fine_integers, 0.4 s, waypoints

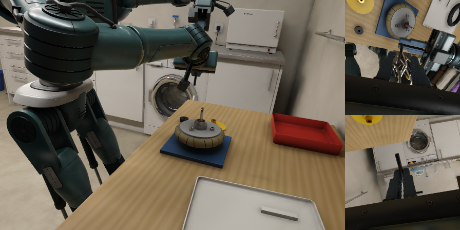R 417 2 212, -1 86 -51, -100 0 1, 6. L 414 48 289, 0 -50 -86, 2 -86 50, 33. Base. Camera 463 -737 371, -14 91 -38, 98 17 6
41733,249,21172,-15877,15949,9198,566,41389,4808,28869,26141,233,-122,3303,0,0,0

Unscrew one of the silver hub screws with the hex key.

41738,217,21152,-15892,15952,9185,19,41346,3863,26583,26143,244,-125,2791,7,0,-3
